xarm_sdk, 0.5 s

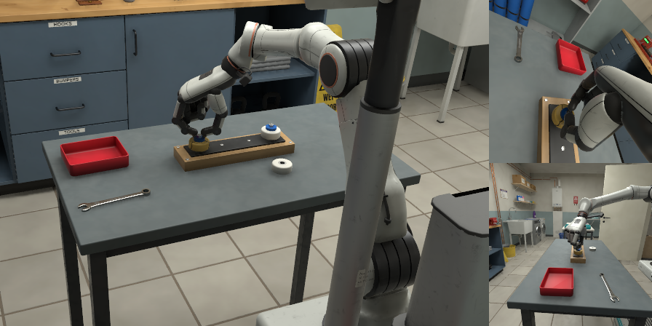R 688 132 71, 1 -2 -100, 46 89 -1, 0, tips 24 51 155, 26 79 156, 9 64 89, -14 60 80, -31 59 73. Camera -654 622 791, 79 -37 -49, -39 -92 6
arm.set_servo_cartesian([688.3, 132.0, 71.3, -179.3, 0.8, 152.8])
arm.set_gripper_position(0)
arm.move_thumb(24.5, 51.3, 154.7)
arm.move_index(26.5, 79.2, 156.3)
arm.move_middle(9.2, 63.7, 88.8)
arm.move_ring(-14.2, 60.0, 79.9)
arm.move_little(-31.0, 58.8, 72.7)

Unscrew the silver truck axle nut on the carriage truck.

arm.set_servo_cartesian([688.3, 133.8, 69.8, -179.6, -0.2, 178.0])
arm.move_thumb(23.7, 50.5, 154.7)
arm.move_index(26.7, 79.5, 156.2)
arm.move_middle(9.2, 63.8, 88.8)
arm.move_ring(-14.1, 60.1, 79.3)
arm.move_little(-30.4, 58.8, 72.8)
